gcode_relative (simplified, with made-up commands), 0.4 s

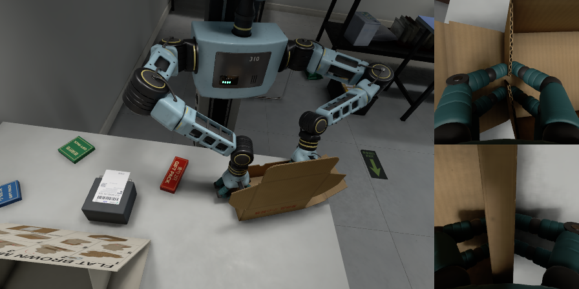R 446 -70 2, 7 1 -100, 4 -100 0, 6, tips 19 -12 106, 19 11 108, -19 11 107, -19 -16 106. L 455 168 42, 46 -10 -88, -4 -100 9, 0, tips 19 9 130, 19 -5 124, -19 -6 126, -19 9 127. Base. Camera 854 -293 770, -62 21 -75, 20 97 11

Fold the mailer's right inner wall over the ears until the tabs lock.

T1 G91 G1 X-0.1 Y0.0 Z-0.3 A0.0 B0.0 C0.0 S4.0
T1 M100 (index) 0.0 0.6 1.0
T1 M100 (middle) 0.0 0.9 1.2
T1 M100 (ring) 0.0 -1.5 1.3
T2 M100 (thumb) 0.0 10.1 1.7
T2 M100 (index) 0.0 -12.6 4.5
T2 M100 (middle) 0.0 -11.9 2.7
T2 M100 (ring) 0.0 11.3 2.7
